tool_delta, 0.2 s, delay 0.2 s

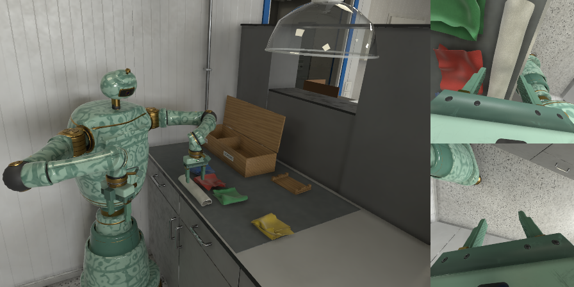R -302 604 895, 0 100 1, 87 1 -50, 68. L -65 672 1323, 1 100 0, -87 0 -49, 69. Base. Camera 1644, 2 34 94, 100 -5 0

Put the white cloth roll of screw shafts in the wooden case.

R500500500 L498500505500500500500 B500500500
